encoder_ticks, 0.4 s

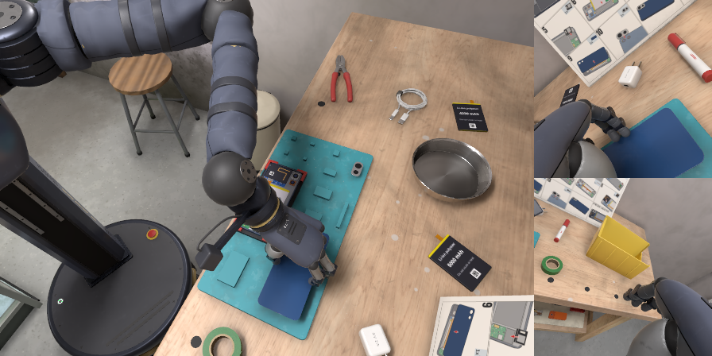R joints 124 18 -84 123 90 -96 105, 373 13 280, 0 0 -100, 100 0 0, 96, tips 15 -12 123, 21 106 124, 4 106 125, -13 107 122, -28 104 102. L joints 82 66 -92 107 48 -69 75, 565 359 46, 0 0 -100, -91 -41 0, 57, tips 15 -9 125, 24 -79 126, 6 -82 125, -10 -41 60, -22 -41 54. Torso joints 687. Base. Camera 700 217 616, -45 33 -83, 66 75 -6
3457,2247,1089,3444,3072,961,3244,96,15,-12,123,21,106,124,4,106,125,-13,107,122,-28,104,102,2980,2801,1002,3269,2595,1260,2903,57,15,-9,125,24,-79,126,6,-82,125,-10,-41,60,-22,-41,54,687,0,0,2048

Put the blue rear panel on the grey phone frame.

3457,2248,1089,3445,3072,961,3244,96,15,-12,123,21,106,124,4,106,125,-13,107,122,-28,104,102,2958,2967,1013,3418,2584,1278,2889,42,15,-14,125,23,-77,126,6,-80,125,-10,-41,60,-21,-41,54,687,0,0,2048
